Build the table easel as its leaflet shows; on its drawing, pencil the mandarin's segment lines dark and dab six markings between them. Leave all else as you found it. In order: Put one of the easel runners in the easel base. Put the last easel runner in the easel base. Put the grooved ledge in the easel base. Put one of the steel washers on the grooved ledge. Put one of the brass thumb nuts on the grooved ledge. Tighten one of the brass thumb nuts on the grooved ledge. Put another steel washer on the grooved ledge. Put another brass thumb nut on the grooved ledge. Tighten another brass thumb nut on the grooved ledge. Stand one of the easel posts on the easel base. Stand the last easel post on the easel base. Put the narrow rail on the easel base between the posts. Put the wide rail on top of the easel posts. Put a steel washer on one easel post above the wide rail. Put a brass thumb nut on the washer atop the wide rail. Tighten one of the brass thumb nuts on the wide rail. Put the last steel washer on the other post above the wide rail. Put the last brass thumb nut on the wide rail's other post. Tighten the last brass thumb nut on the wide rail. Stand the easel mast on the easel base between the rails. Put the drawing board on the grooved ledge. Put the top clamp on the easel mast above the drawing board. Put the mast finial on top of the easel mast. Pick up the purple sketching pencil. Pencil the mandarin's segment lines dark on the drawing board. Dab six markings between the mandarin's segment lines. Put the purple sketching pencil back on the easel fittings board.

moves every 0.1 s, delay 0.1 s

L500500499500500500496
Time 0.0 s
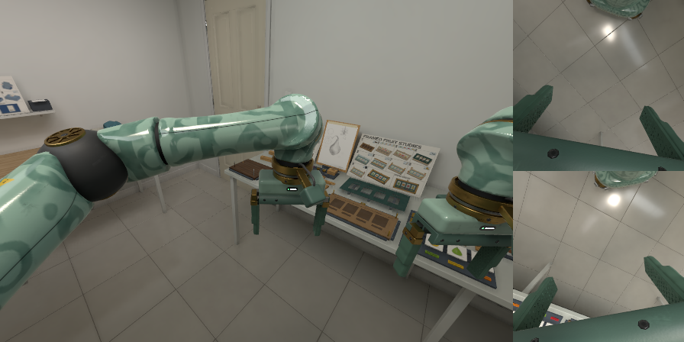C527 R575576306501600500400501504110e624514253 L516575329500600501400500504110e447529309 E506527

L491502498500503500500
R500499499 L477506496500509500494
R499499499 L463510494500514500500
L454513492500518500495
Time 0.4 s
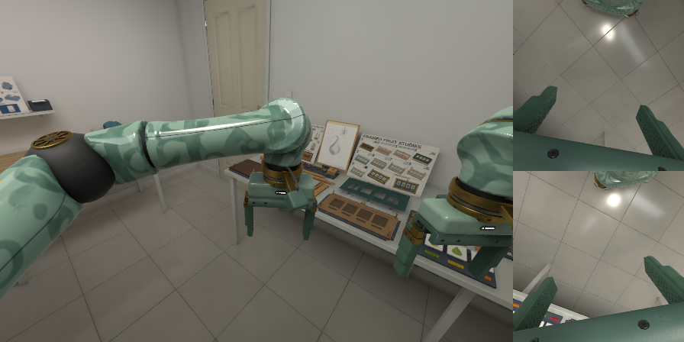C527 R575576306501600500400501504110e624514253 L510577328500600501401500512100e442530309 E506527

L450514492499519500500
L450514491499519500495e452522494
L450514491499520501500
L449514492500520501494
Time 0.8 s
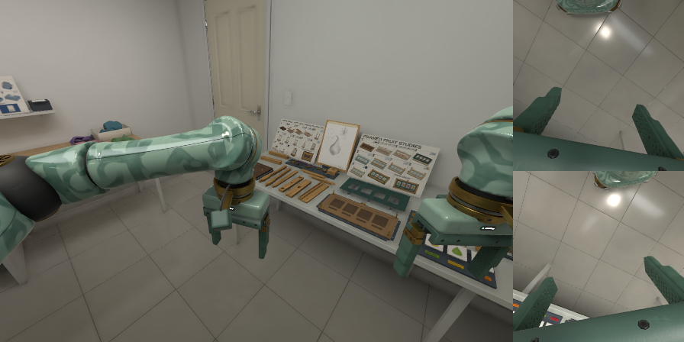C527 R575576306501600500400501504110e624514253 L490583324501600501408501539090e422538308 E506527

L449514492500520501500
L449515491499519501495
L449515491499520501500e457521475
L450514491499520500495e460521472
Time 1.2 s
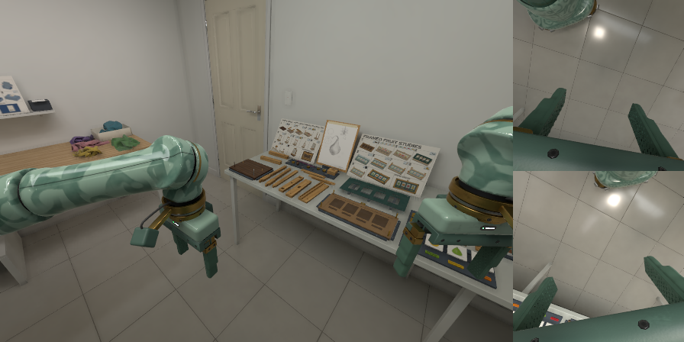C527 R575576306501600500400501504110e624514253 L468589321501600501423500563079e402546301 E506527

L450514491500520501500
L449514492500519501494
L449514492499519501500
L450514491499520500495
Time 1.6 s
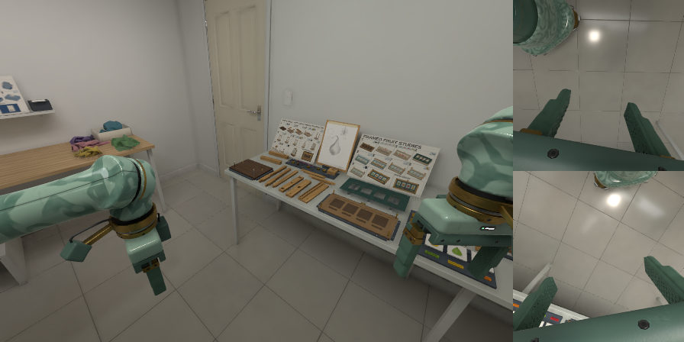C527 R575576306501600500400501504110e624514253 L447595318501600501444500583068e385553288 E506527

L450515491500520500500
L450515492500519501494
L450514492500519501500
L450513492500519500500
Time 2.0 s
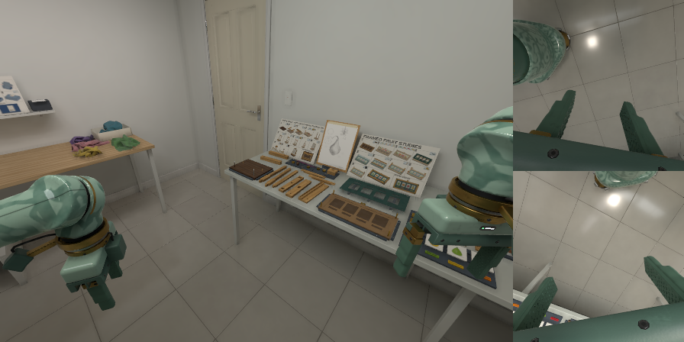C527 R575576306501600500400501504110e624514253 L426602315500600500470500595057e372556270 E506527

L457511493500517500500
L468509494500513501500
L481505497500508501500
L492501499500503500497
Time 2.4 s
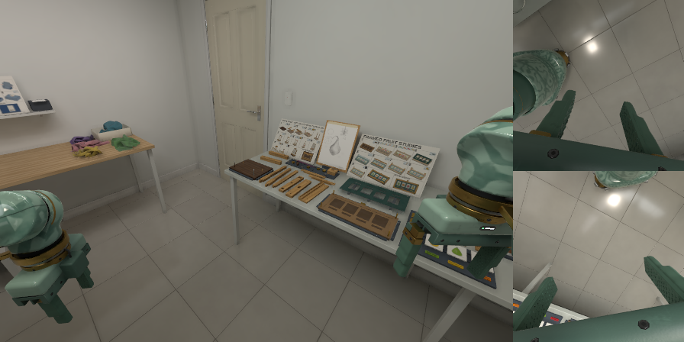C527 R575576306501600500400501504110e624514253 L410607312500600500491500600057e366552256 E506527

hold
hold
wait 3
R498500500500500501500
R495500499500500503500
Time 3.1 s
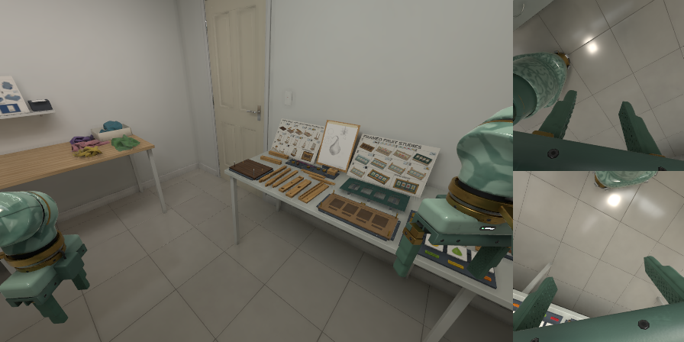C527 R575576306501600500400501504110e624514253 L409607312500600500492500600054e365551254 E506527

R490501499500501506500
R485501498499501509500e502504500
R480500498499502512500e502504500
R474499498499503515500e503505499
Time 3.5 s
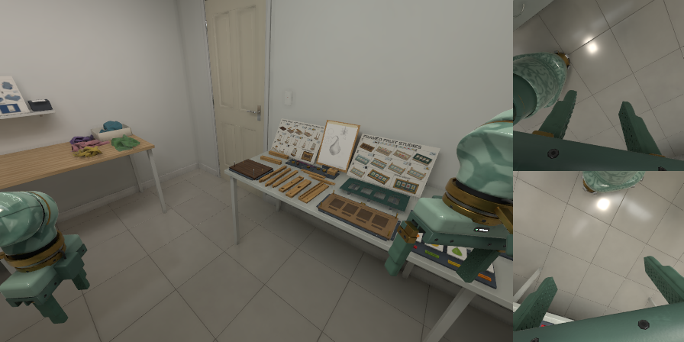C527 R570576306491600499401491505110e625515254 L409607312500600500492500600054e365551254 E506527

R469497498499504518500e505509499
R466494498498505521500e506512499
R463490499498507525500e507513497
R460484500497509527500e507513497
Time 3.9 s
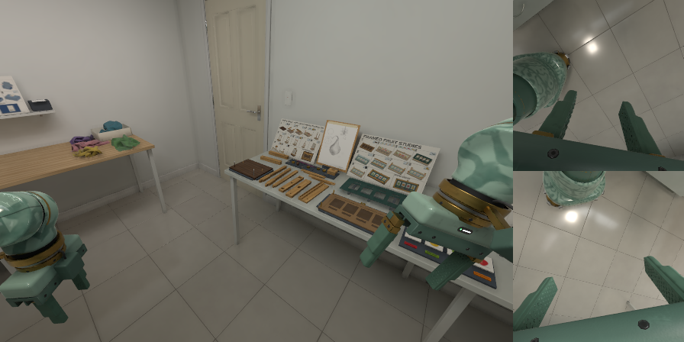C527 R556575305464593498407465512110e626518254 L409607312500600500492500600054e365551254 E506527

R460477502496512530500e507515497
R461470506494514532500e508516496
R465464510493517534500e508517495
R471458516491520535500e508517494
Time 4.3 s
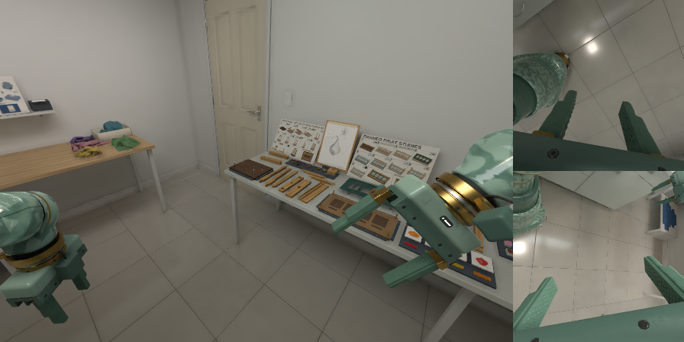C527 R540565307429570503434431530110e629523253 L409607312500600500492500600054e365551254 E506527

R480453521489523536500e509519492
R491451528487526537500e509521491
R503452534484528537500e508520491
R517456540481530537500e507518490
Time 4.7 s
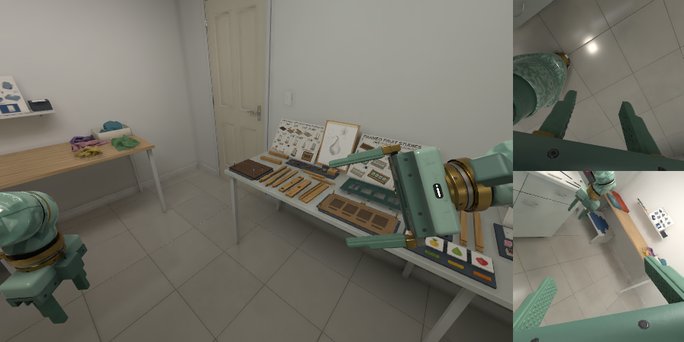C527 R532545317407529524489419557110e632530250 L409607312500600500492500600054e365551254 E506527

R530463543478532537500e508517487
R541474544475533536500e507517487
R551487543473533535500
R557501540470533534500
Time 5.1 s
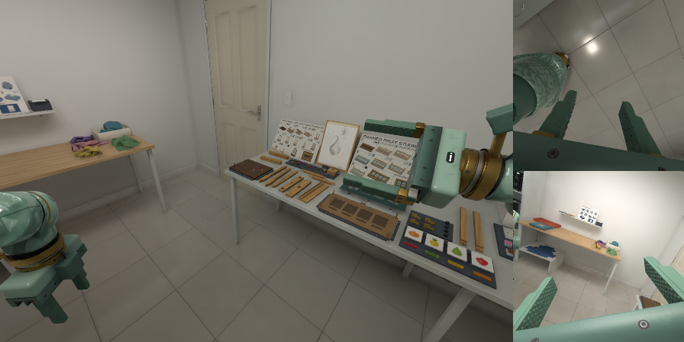C527 R545532335421497561555453569110e635537246 L409607312500600500492500600054e365551254 E506527

R558514534467532533500e504513489
R555526525465530532500e503514491
R549538515463528531500e503514492
R541546505462527530500e502512495
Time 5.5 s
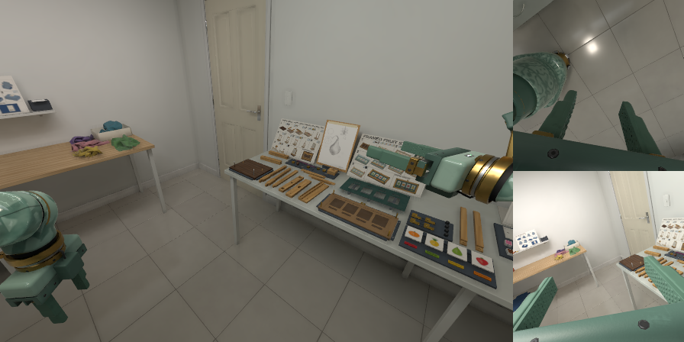C527 R569539348455505589588518543110e637543241 L409607312500600500492500600054e365551254 E506527

R534552495462525528500e500511498
R528555485461524526500e500511498
R524556476462523523500e500511497
R522555467463521518500e500511496
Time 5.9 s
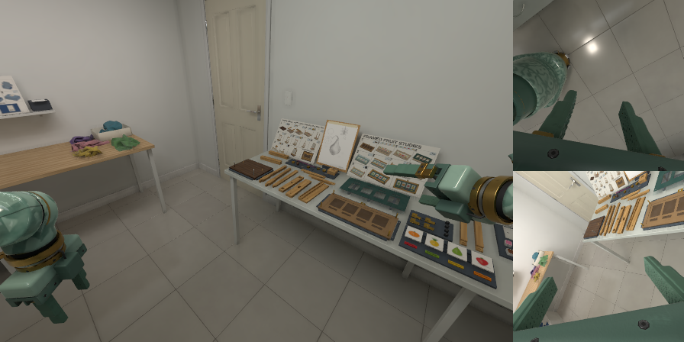C527 R582561345478543588577562489110e637548239 L409607312500600500492500600054e365551254 E506527

R523552461464520513500e501510494
R525547457465518509500e502508491
R526541454467516506500e502506489
R527535452470513502500e502504488
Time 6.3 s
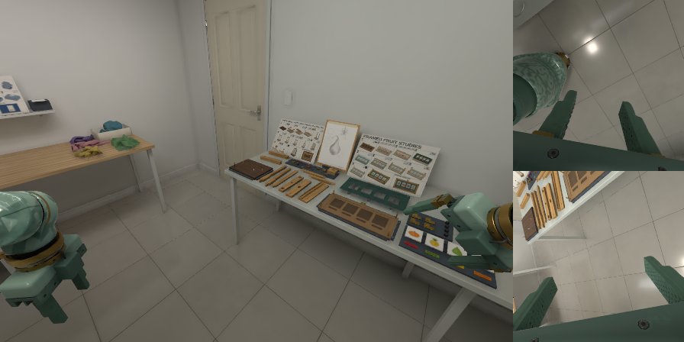C527 R592582329488578561555556439110e638551236 L409606312500600500492500600054e365551254 E506527

R527528453473510500500e502504487
R526522456475508499500e502502488
R524516459478506498500e501500490 L500500500
R521511463481505497500e501500492
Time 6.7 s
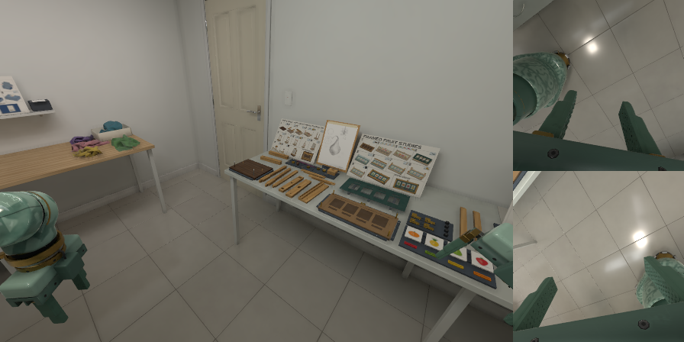C527 R603593310494595530545529415110e639553230 L409607312500600500492500600054e365551254 E506527

R518508467483503497500e501499493
R516505472486502498500e500499495
R513502477489501498500e500499495
R510501481491501498500
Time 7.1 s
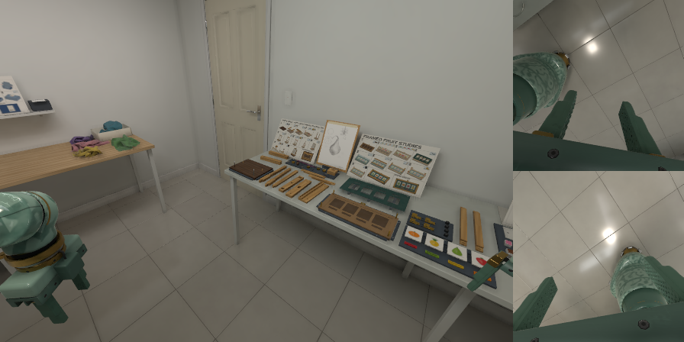C527 R610596297498600509542509409110e639552226 L409607312500600500492500600054e365551254 E506527

R507500486493501498500
R505501492
R502500496498500500500
R501500498
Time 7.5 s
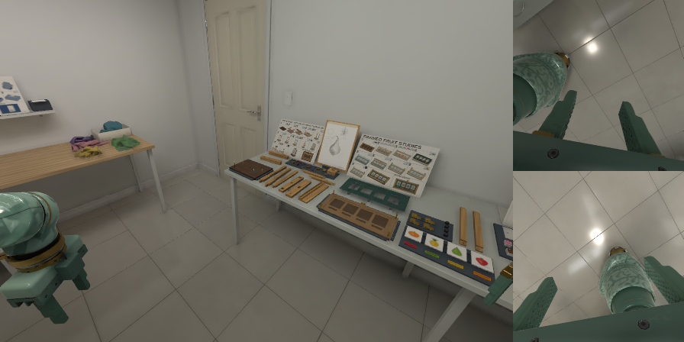C527 R613597293500600501541501409110e639551225 L409607312500600500492500600054e365551254 E506527

hold
R500500500
hold
E490504
E465513
E431525
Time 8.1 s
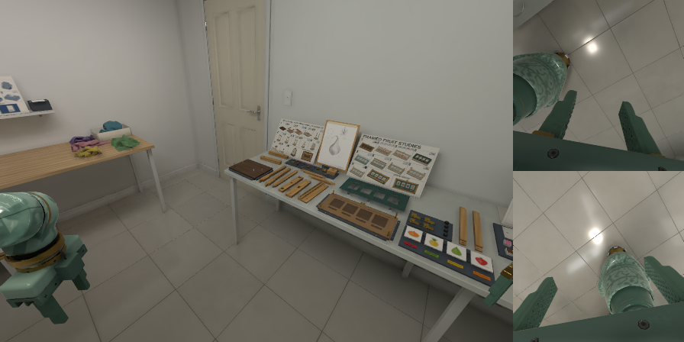C528 R613597293500600500542500409110e639551226 L408607311500600500492500600054e365551253 E505527

E399536
E381542
E382542
E402535
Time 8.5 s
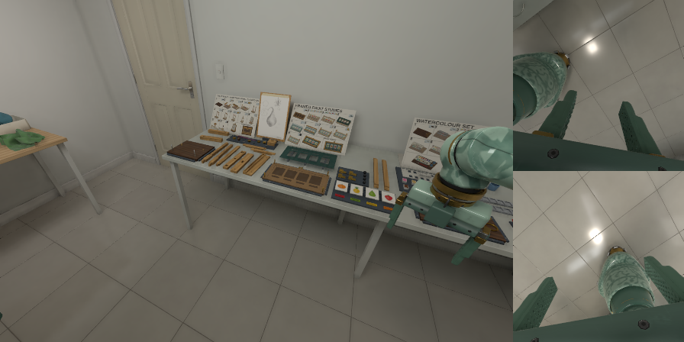C535 R583594329500600500570500429110e631548275 L385604275500600500458500591054e365548205 E485535

E437523
hold
hold
hold
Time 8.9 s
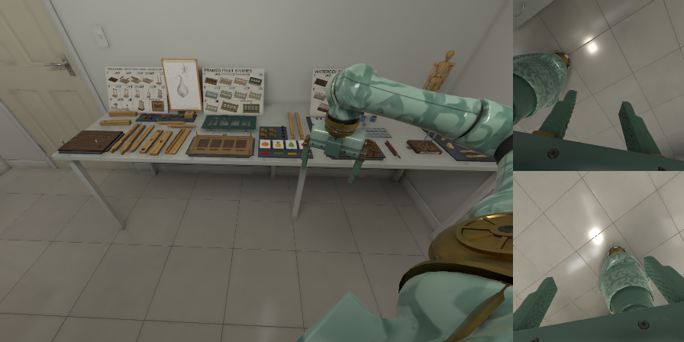C542 R545592351500600500590500456110e608546316 L376601235500600500430500572054e380545163 E466542

hold
hold
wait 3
B501501500
B503502499
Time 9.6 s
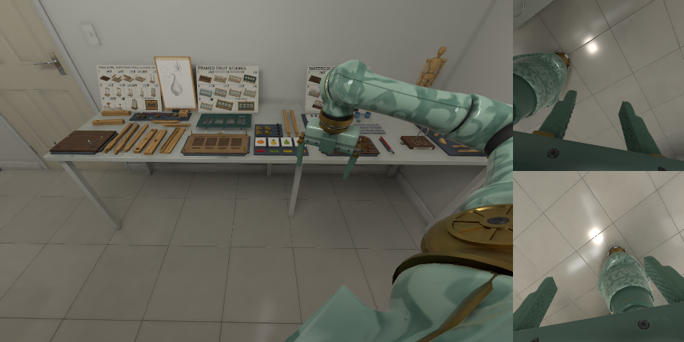C542 R543591352500600500591500458110e607545318 L376601233500600500429500571054e381545161 E465542

B504502499
B505503498
B507504498
B508504498
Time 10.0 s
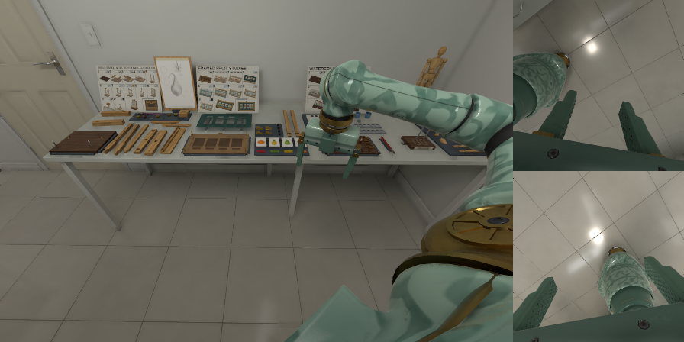C542 R543591352500600500591500458110e607545318 L376601233500600500429500571054e381545161 E465542

B508505498
B510506497
B511506496
B512507496
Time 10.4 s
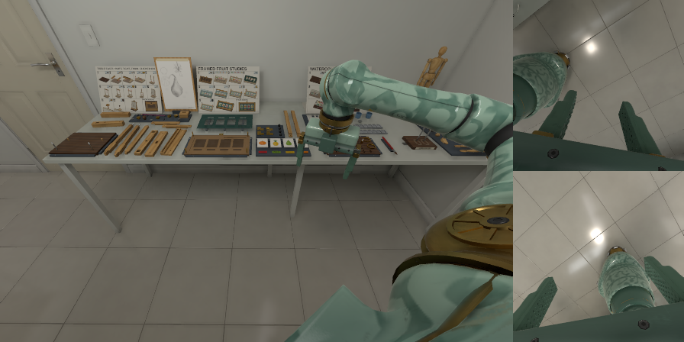C542 R543591352500600500591500458110e607546318 L376601233500600500429500571054e381545161 E465542

B513508496
B515509496
B516509496
B516509495
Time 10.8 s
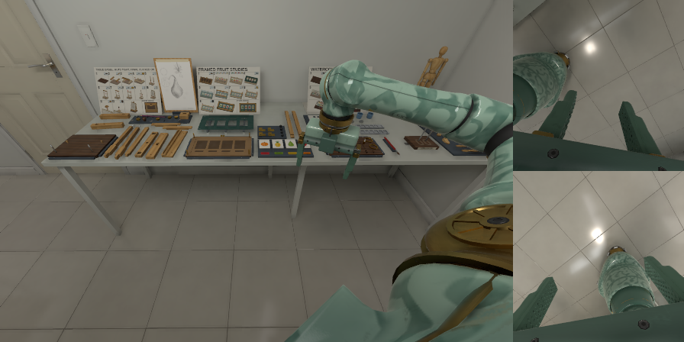C542 R543591352500600500591500458110e608545318 L376601233500600500429500571054e382545161 E465542

B517510494
B519511494
B520512494
B521512494
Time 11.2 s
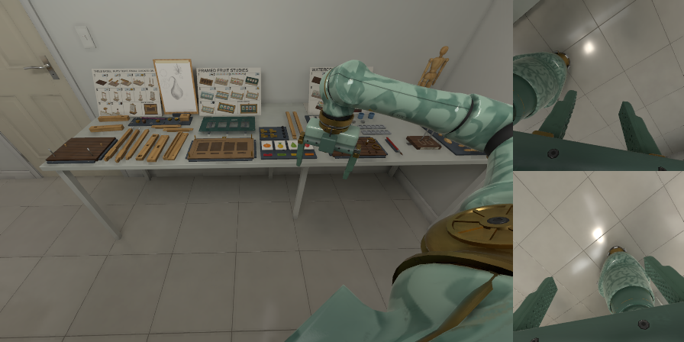C542 R543591352500600500591500458110e608545317 L376601233500600500429500571054e382545160 E465542

B522512494
B523513494
B523514493
B524514492
